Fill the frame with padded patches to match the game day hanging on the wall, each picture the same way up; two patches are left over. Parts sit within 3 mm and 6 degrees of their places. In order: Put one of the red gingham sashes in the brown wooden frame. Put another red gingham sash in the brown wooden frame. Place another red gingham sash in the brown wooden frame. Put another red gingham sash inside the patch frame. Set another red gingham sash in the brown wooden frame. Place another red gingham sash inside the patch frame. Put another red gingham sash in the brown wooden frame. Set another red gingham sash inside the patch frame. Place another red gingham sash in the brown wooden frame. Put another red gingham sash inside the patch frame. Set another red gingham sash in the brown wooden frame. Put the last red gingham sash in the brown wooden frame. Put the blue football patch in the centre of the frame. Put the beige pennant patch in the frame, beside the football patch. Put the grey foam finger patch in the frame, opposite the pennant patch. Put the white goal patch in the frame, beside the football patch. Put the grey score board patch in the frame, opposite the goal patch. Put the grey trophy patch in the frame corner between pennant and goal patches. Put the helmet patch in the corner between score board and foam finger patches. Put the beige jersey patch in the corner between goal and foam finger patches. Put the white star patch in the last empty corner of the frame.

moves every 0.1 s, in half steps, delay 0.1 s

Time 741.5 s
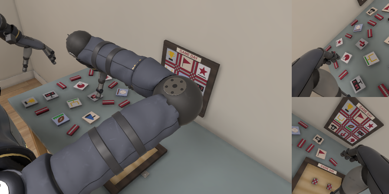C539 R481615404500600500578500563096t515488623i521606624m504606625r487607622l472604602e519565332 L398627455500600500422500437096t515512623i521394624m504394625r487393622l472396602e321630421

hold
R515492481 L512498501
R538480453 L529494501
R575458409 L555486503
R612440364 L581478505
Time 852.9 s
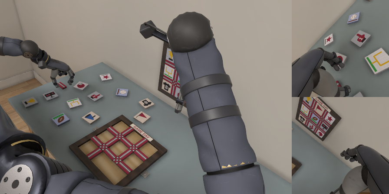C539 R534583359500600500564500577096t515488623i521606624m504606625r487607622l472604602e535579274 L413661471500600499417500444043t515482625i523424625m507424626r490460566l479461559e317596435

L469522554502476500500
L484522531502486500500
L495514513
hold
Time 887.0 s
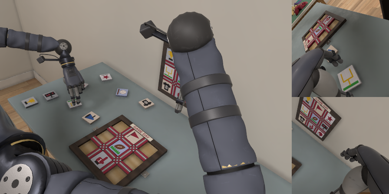C539 R534583359500600500564500577096t515488623i521606624m504606625r487607622l472604602e535578274 L427666454500600500448500585072t515497625i524410626m506409625r490460566l478461559e347597452

L504532499i500503500m500505500
L502534499t500497500i500503500m500505500
L500526498t500497500i500503500m500505500
L500514500i500504500m500505500
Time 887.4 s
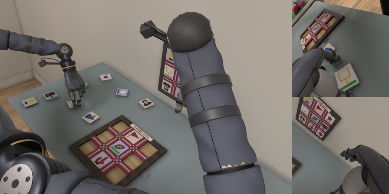C539 R534583359500600500564500577096t515488623i521606624m504606625r487607622l472604602e535578274 L428672454500600500448500585065t515494625i524414626m506415625r490460566l478461559e348599453

L500506500t500497500i500504500m500505500
Lt500497500i500504500m500505500
Lt500497500i500505500m500505500
L500500500t500496500i500505500m500502500
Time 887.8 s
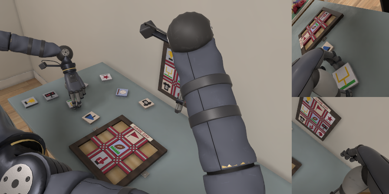C539 R534583359500600500564500577096t515488623i521606624m504606625r487607622l472604602e535578274 L428674454500600500448500585056t515491625i524418626m506421626r490460566l478461559e349600453

Lt499501500i500506500m500500499
Li500501500m500501500
Lt500496499i499502499m500503499r500500499
L500496500t501494500r500500497l501500498
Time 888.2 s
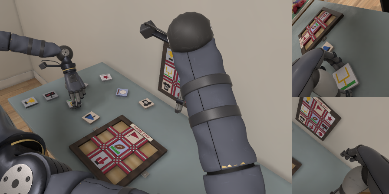C539 R534583359500600500564500577096t515488623i521606624m504606625r487607622l472604602e535578274 L428674454500600500448500585055t515492625i524423626m506422625r490460566l478461559e349600453

L502480499500498500500
L506462493500494500500i500502500m500503500r500500497l501500497e492480498
L523452475500474500500r500499498e484472496
L540454454500452500500r500499498l500499498
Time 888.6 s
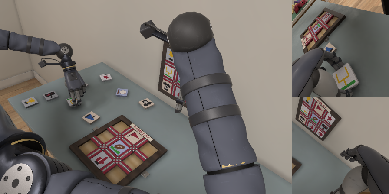C539 R534583359500600500564500577096t515488623i521606624m504606625r487607622l472604602e535578274 L429670453500600500446500584053t516491625i523422625m506423625r490460563l479461557e348598453

L551470442500440500500
Re500500498 L556484439500436500500e498472500
L553494443500438500500
L545496447500446500500
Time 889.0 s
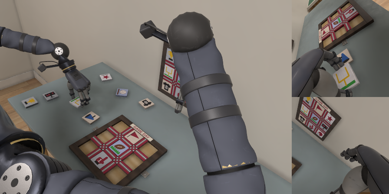C539 R534583359500600500564500577096t515488623i521606624m504606625r487607622l472604602e535578274 L437663444500600500421499561053t516491625i524422625m506423626r490459561l479460555e345592452

L540498452500452500500
L538498453498454500500e529494509
L540500454498452500500e535524510
Re500500500 L542502452500450500500e542546512
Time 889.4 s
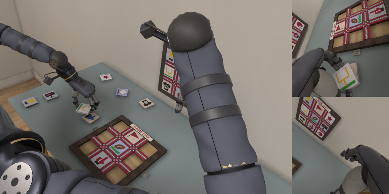C539 R534584359500600500564500577096t515488623i521606624m504606625r487607622l472604602e535578274 L447662431499600500403499523053t516491625i524422625m506423626r490459561l479460555e351588453

Re500498500 L544500453502448499500e555560511
L552502447502440499500e582574509
L563504435500426498500e627576503
L569508428500422498500
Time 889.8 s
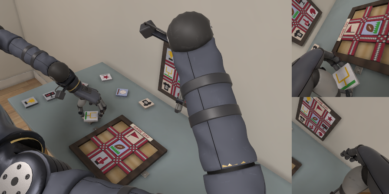C539 R534583359500600500564500577096t515488623i521606624m504606625r487607622l472604602e535578274 L457663421499600500401499484053t516491625i524422625m506423626r490459561l479460555e363600456

L563512433500428498500
L547520448500444500500
L529524466500464500500
L515522481502480500500
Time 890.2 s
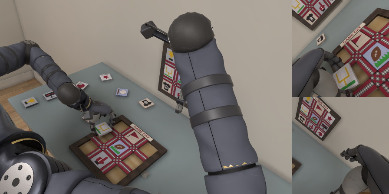C539 R534584359500600500564500577096t515488623i521606624m504606625r487607622l472604602e535578274 L469665408500600499419500442053t516491625i524422625m506423626r490459561l479460555e394613451

hold
hold
L500500500500500500500
hold
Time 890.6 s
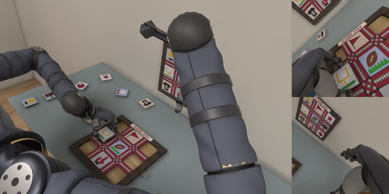C539 R534583359500600500564500577096t515488623i521606624m504606625r487607622l472604602e535578274 L472668404500600500427500432053t516491625i524422625m506423626r490459561l479460555e400616448

hold
L500502500501500502500
L500506500503500505500t499495500m500503499
L500506500
L500504500
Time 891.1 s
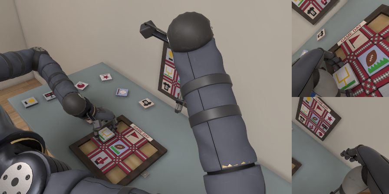C539 R534583359500600500564500577096t515488623i521606624m504606625r487607622l472604602e535578274 L472669404498600501427500432053t515491625i524422625m506423625r490459561l479460555e401616448

L500504502
hold
hold
hold
L500498498500500498500
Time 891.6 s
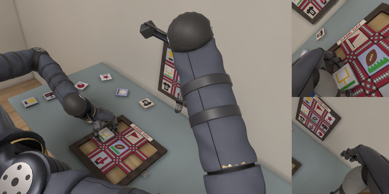C539 R534583359500600500564500577096t515488623i521606624m504606625r487607622l472604602e535578274 L472670405498600501427500432053t515491625i524422625m506423625r490459561l479460555e401617448

L500496498499498498500
L500498500
L500502500
hold
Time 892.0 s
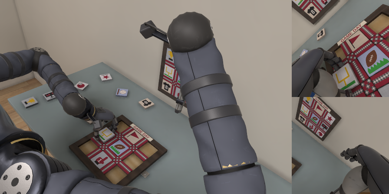C539 R534583359500600500564500577096t515488623i521606624m504606625r487607622l472604602e535578274 L472669404499600501428500431053t515491625i524422625m506423625r490459561l479460555e401617448

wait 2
Lt500498500i500501500m500501500
Lt499500500i500501500m500501500
Lt500502500i500498500m500498500
L500498500t500503500i500497500m500497500
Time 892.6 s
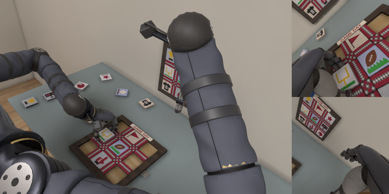C539 R534583359500600500564500577096t515488623i521606624m504606625r487607622l472604602e535578274 L472670404499600501428500431054t515491625i524422625m506423625r490459561l479460555e401617448

L500494500t500504500i500495500m500496500
L500488500t500507500i500489500m500489500r500500501l500500501e501490502
L500480500t500504500m500489500r500500502l500501502e503482505
L498476500t500501500r500501503l500501503
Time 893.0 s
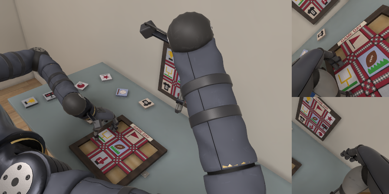C539 R534583359500600500564500577096t515488623i521606624m504606625r487607622l472604602e535578274 L472668404499600501428500431064t515496625i524417625m506418626r490459561l479460555e401616448

L498484500r500501503
Lr500500502
Lr500500502l501500502
L500500500
L500498502
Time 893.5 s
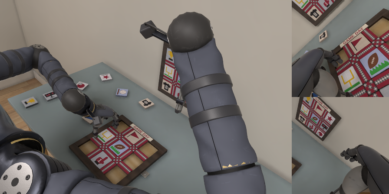C539 R534583359500600500564500577096t515488623i521606624m504606625r487607622l472604602e535578274 L472665404499600501428500431072t514497625i524410625m506410625r490460565l479461559e401614449

L490486508
L477474519500498500500
L451478540500492498500
L426488559500488500500e407484529
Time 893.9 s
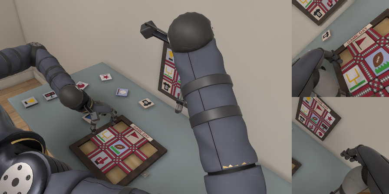C539 R534584359500600500564500577096t515488623i521606624m504606625r487607622l472604602e535578274 L468662407499600501429500430072t514497625i524410625m506410625r490460566l479461560e399612450

L406494574500480500500e382480528
L396496582500470500500e370484518
L393500586500460500500e369490506
L393500586500454500500e376484495
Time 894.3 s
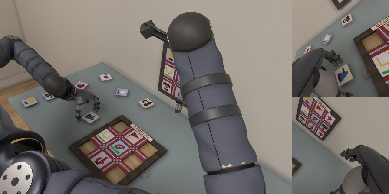C539 R534583359500600500563500577096t515488623i521606624m504606625r487607622l472604602e535578274 L448661424500600500442500418072t514497625i524410625m506410625r490460566l479461560e375609455

L393500586500446500500
L396500584500436502500
L396500584500426502500
L395502586500420500500
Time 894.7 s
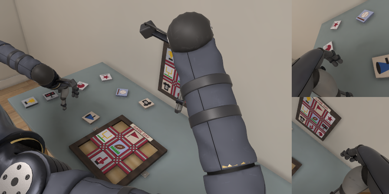C539 R534583359500600500564500577096t515488623i521606624m504606625r487607622l472604602e535578274 L426661442500600500482500402072t514497625i524410625m506410625r490460566l479461560e350606453

L398504583500416500500e443486478
L406506576501416502500e462488485
L423512564501424502500e478494491
L439518549500436500500
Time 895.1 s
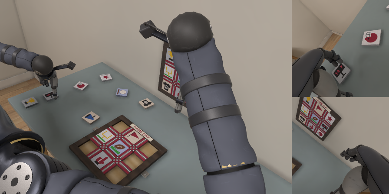C539 R534583359500600500564500577096t515488623i521606624m504606625r487607622l472604602e535578274 L405662459500600500541500409072t514497625i524410625m506410625r490460566l479461560e337604448

L459522535500454500500
L475522521500472502500
L489514510501486502500
L498504501502496500500
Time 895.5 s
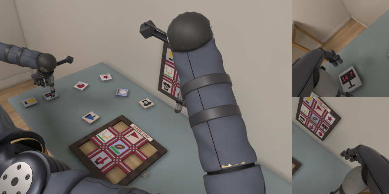C539 R534583359500600500564500577096t515488623i521606624m504606625r487607622l472604602e535578274 L397666466500600499566500425072t514497625i524410625m506410625r490460566l479461560e335605447

hold
hold
L502516500t501498500i500504500m500504500
L502534499t501497500i500505500m500505500
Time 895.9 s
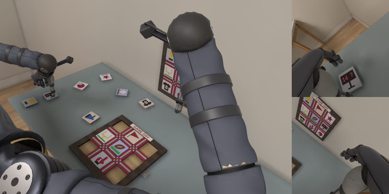C539 R534583359500600500564500577096t515488623i521606624m504606625r487607622l472604602e535578274 L397666466500600500567500426072t514497625i524410625m506410625r490460566l479461560e335605447

L502536499i500505500m500505500
L500526498t500497500i500505500m500505500
L500514500t500497500i500505500m500505500
L500506500t500497500i500505500m500505500
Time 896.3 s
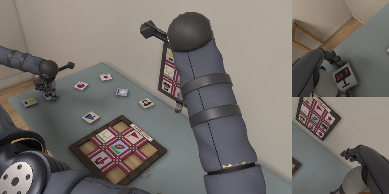C539 R534583359500600500564500577096t515488623i521606624m504606625r487607622l472604602e535578274 L397673465500600500567500426062t515494625i524417625m506416625r490460566l479461560e336607447

Lt500497500i500505500m500505500
Lt500497500i500505500m500505500
L500500500t500497500i500505500m500505500
Lt500501500i500501500m500505500
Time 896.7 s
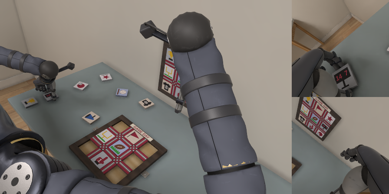C539 R534583359500600500564500577096t515488623i521606624m504606625r487607622l472604602e535578274 L397674465500600500567500426055t515491625i524422625m506421626r490460566l479461560e336608447

Lt500497500i500501500m500501500l500500499
Lt500495500r500500498l500500498
L500496500t500493500i500502500r500500497l500500497
L500480498500502500500t500494500m500502499
L505460495500506500500t500495500m500503499r500500497l500500498
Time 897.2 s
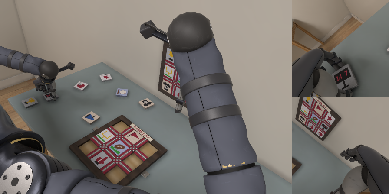C539 R534583359500600500564500577096t515488623i521606624m504606625r487607622l472604602e535578274 L397673465500600500567500426053t515491625i524423626m506422626r490460564l479461558e336608447

L526446477500520500500t500496500i500503500r500499498l500499498
L551444457500536500500
L579460435500554500500e546498521
L595480420500566500500e566502526
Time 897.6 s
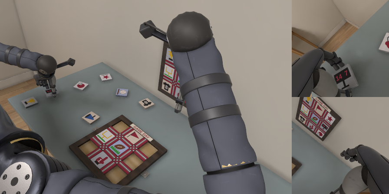C539 R534583359500600500564500577096t515488623i521606624m504606625r487607622l472604602e535578274 L403663461500600500555500417053t515491625i524423626m506422625r490459561l478460555e338606448

L603492413500568502500e581508530
L603496412498566500500
L603500412498560500500
L603500412500556500500e612512514
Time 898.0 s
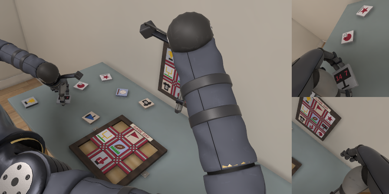C539 R534584359500600500564500577096t515488623i521606624m504606625r487607622l472604602e535578274 L424660443500600500510500400053t515491625i524423626m506423625r490459561l478460555e355607453

L603500412500552500500e623490509
L603498412499548498500e621486500
L603500412499544498500e620498487
L603500413500540500500e618504479
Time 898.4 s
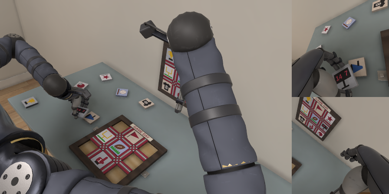C539 R534584359500600500564500577096t515488623i521606624m504606625r487607622l472604602e535578274 L446660424500600500471500404053t515491625i524423626m506423625r490459561l478460555e380607455

L603500413500536500500e619504467
L603500412498532500500e613502459
L603500412499528498500e607504449
L603500413499524498500e603502440
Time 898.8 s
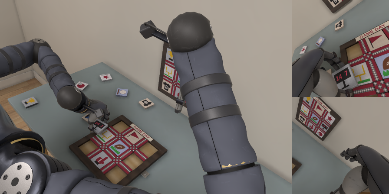C539 R534584359500600500564500577096t515488623i521606624m504606625r487607622l472604602e535578274 L468661405499600500446500416053t515491625i524423626m506423625r490459561l478460555e406608448

L603504413500520498500
L600508415500516498500
L588518424498510500500
L570526441498506500500e550538436
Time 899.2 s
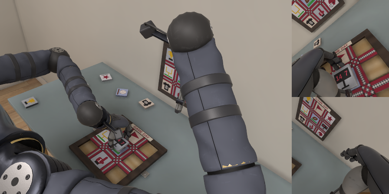C539 R534583359500600500564500577096t515488623i521606624m504606625r487607622l472604602e535578274 L487661388500600501435500424053t515491625i524423626m506423625r490459561l478460555e427609433

L546530464e528544453
L523530481e508540473
L507520496500500498500e498526489
hold
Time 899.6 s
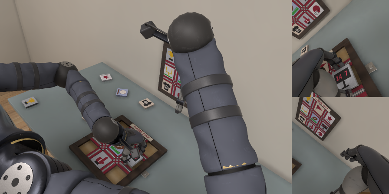C539 R534583359500600500564500577096t515488623i521606624m504606625r487607622l472604602e535578274 L500667376499600500431499427053t515491625i524423626m506423625r490459561l478460555e435617423

L500500502t501495500r500500499
hold
hold
L500504502497500497500
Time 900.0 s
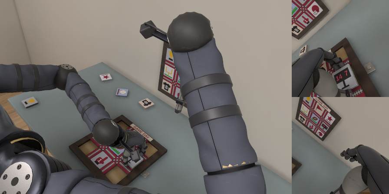C539 R534583359500600500564500577096t515488623i521606624m504606625r487607622l472604602e535578274 L501668376500600500431500427053t515491625i524423626m506423625r490459561l478460555e434618422

L500506502495498495500
L500506502
L500504500e494518499
L500504500e495522495
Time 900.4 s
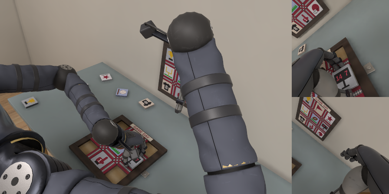C539 R534583359500600500564500577096t515488623i521606624m504606625r487607622l472604602e535578274 L501669376502600498432500427053t516491625i524423626m506423625r490459561l478460555e433619423

Le495520495
hold
hold
hold
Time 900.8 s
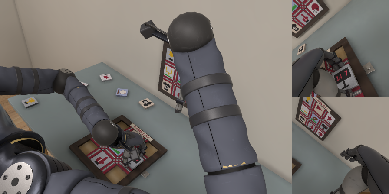C539 R534583359500600500564500577096t515488623i521606624m504606625r487607622l472604602e535578274 L501670376502600498432500427053t516491625i524423626m506423625r490459561l478460555e432623422

Lt500497500m500501500
L500500500501500502500t500499500i500501500
Lt500501500i500499500m500499500
L500498500500500500500t500502500i500498500m500498500
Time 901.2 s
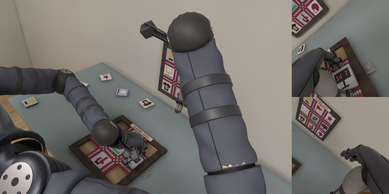C539 R534583359500600500564500577096t515488623i521606624m504606625r487607622l472604602e535578274 L501670376501600499432500427053t516491625i524423626m506422626r490459561l478460555e433623422

L500494500t500503500i500496500m500496500
L500488500t500505500i500495500m500495500
L498480500t500507500i500488500m500489500r500500502l500500502
L498476500t500503500l500501503
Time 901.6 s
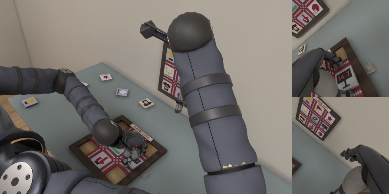C539 R534583359500600500564500577096t515488623i521606624m504606625r487607622l472604602e535578274 L501668376501600499432500427060t516494625i524419626m506419626r490459561l478460555e433623422

L500484500r499500503
L500494500r500500502l501501503
Lr500500502
Lr500500502
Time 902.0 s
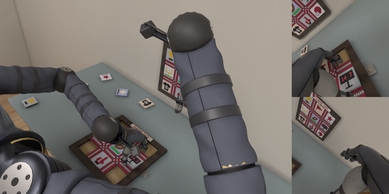C539 R534583359500600500564500577096t515488623i521606624m504606625r487607622l472604602e535578274 L501665376501600499432500427073t516497625i524409626m506410626r490459564l479461559e433621422

L501500502i500501500
L509500513r500501501
L519500523502500500500
L526502529
L525506526501500502500
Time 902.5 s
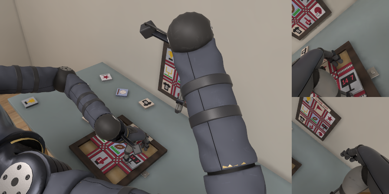C539 R534583359500600500564500577096t515488623i521606624m504606625r487607622l472604602e535578274 L503665378501600499432500427073t516497625i524410626m506410626r490460566l479461560e433621423

L515510516
L505514505
L500514500
L498512500
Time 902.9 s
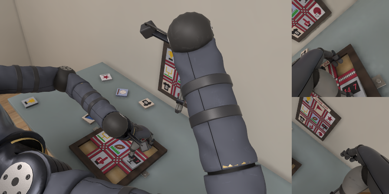C539 R534583359500600500564500577096t515488623i521606624m504606625r487607622l472604602e535578274 L506667382500600500432500427073t516497625i524410626m506410626r490460566l479461560e433621423

L500510500
L500512500t499499500
L498512500
L498514500
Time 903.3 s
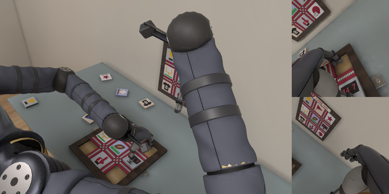C539 R534583359500600500564500577096t515488623i521606624m504606625r487607622l472604602e535578274 L507668382500600499432499427073t515498625i524410626m506410626r490460566l479461560e433622422

hold
L498512501t500499500
L498502501
L496492499
